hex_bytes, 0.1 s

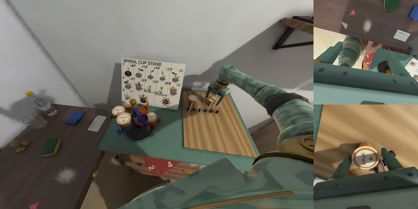R 385 518 507, 0 100 0, 60 0 -80, 76. L -472 229 72, 0 100 0, 11 0 99, 110. Base. Camera 576, 0 75 67, 100 0 0

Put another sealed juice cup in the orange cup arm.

8008008007FE7FE7F34ED800800800800800800000800800800
